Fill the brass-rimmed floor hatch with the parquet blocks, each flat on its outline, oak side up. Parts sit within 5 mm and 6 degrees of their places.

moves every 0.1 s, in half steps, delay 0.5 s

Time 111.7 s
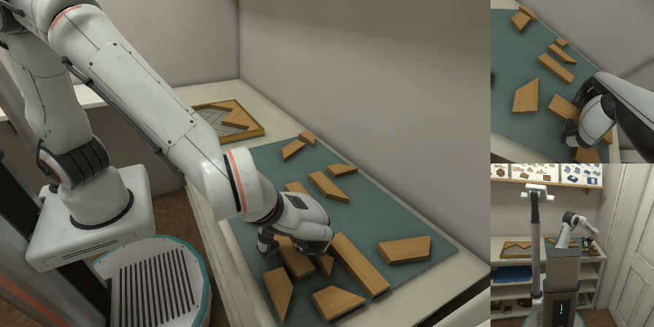C538 R521615325500600500592500539027t523533655i523600657m509562605r486557594l470556585e415498353

Rt501506500i501495500
Rt501506500i501495500
Rt500499500i501495500
Rt500502498i500496498m500500499r500500498l500500499
Rm500500497r500501497l500500497
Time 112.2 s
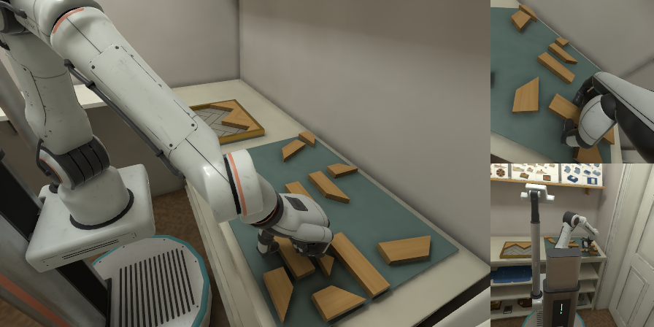C538 R521615325500600500592500539026t523533655i523600657m509562605r486557594l470556585e415498353

Rt500505498i500497498m500500496r500500496
R499492502t501506499i501496499m500500496r500501496l500501497
R499486502m500500497r500501497l500501497
R499476502t501507498i501495498m500500497r500501497
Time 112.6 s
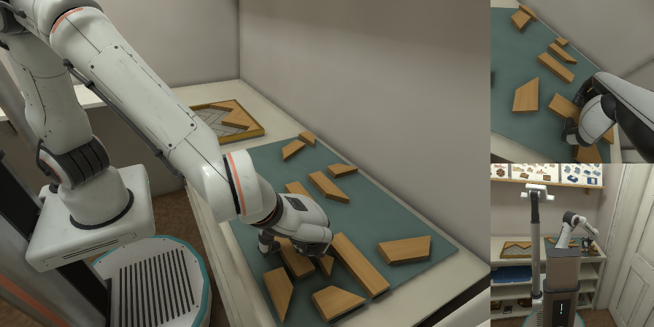C538 R521615325500600500592500539021t524536655i524595657m509562605r486557594l470556584e415498353

R498472499i501493498m500500497r500501497l501500498
R498472499
R500476500t500508497i501492497m500500498r500501498l500501498
R499482502
